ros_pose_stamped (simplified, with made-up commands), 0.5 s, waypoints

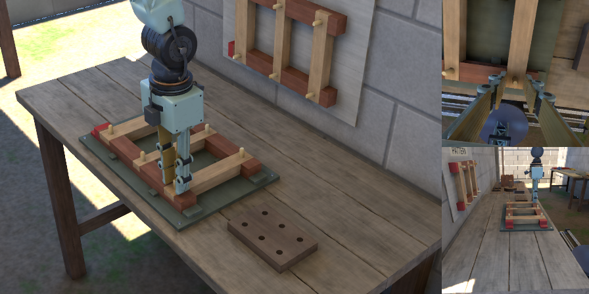R 660 -34 877, 0 0 -100, 0 -100 0, 38. Camera 74 -920 1693, 52 64 -57, 78 -63 0
pose: {position: {x: 0.6603, y: -0.0337, z: 0.8774}, orientation: {x: -1.000, y: 0.000, z: 0.001, w: 0.002}}
gripper: {position: 0.0377}

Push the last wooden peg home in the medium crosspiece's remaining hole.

pose: {position: {x: 0.6638, y: -0.0215, z: 0.9383}, orientation: {x: -1.000, y: 0.000, z: -0.001, w: 0.002}}
gripper: {position: 0.1136}
